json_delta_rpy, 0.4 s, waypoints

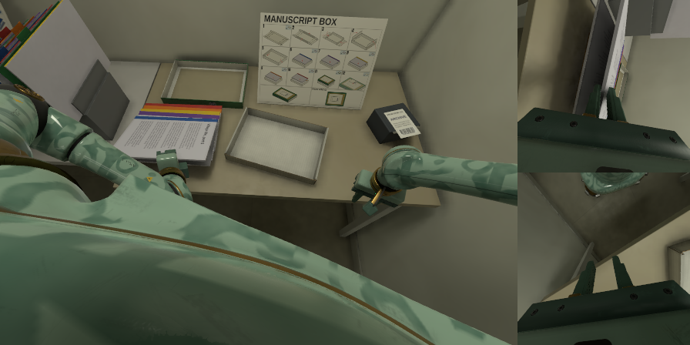R 409 -165 868, 0 -1 -100, 3 100 -1, 32. L 291 406 916, 59 65 -48, 48 19 86, 13. Base. Camera 89 25 1477, 41 18 -89, 41 -91 0

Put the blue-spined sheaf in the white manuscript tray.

{"right": {"position": {"x": 0.3, "y": 0.0, "z": -0.1}}, "left": {"position": {"x": 21.5, "y": -33.1, "z": 54.1}, "rotation": {"roll": 1.9, "pitch": -4.5, "yaw": -2.1}, "grip": 0.00}}
